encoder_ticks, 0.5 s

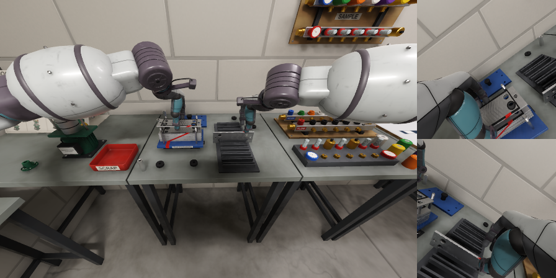R joints 147 54 -108 121 54 -67 78, 763 -170 920, 16 0 -99, 99 1 16, 26, tips 21 35 153, 30 81 155, 5 82 154. L joints 129 45 -82 113 60 -84 66, 774 108 940, 2 3 -100, -100 3 -2, 53, tips 21 -21 153, 30 -93 155, 6 -94 154. Torso joints 267. Base. Head -1 37. Camera 269 -2 1229, 79 -2 -61, -2 -100 0
3722,2658,819,3430,2662,1287,2932,26,21,35,153,30,81,155,5,82,154,3514,2557,1119,3339,2729,1089,2798,53,21,-21,153,30,-93,155,6,-94,154,267,0,0,2048,2032,2474

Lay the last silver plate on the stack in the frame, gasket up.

3713,2657,813,3433,2646,1287,2946,23,21,37,153,30,78,155,5,79,155,3505,2558,1118,3340,2722,1092,2810,38,22,-39,150,30,-81,153,6,-87,153,268,0,0,2048,2031,2474
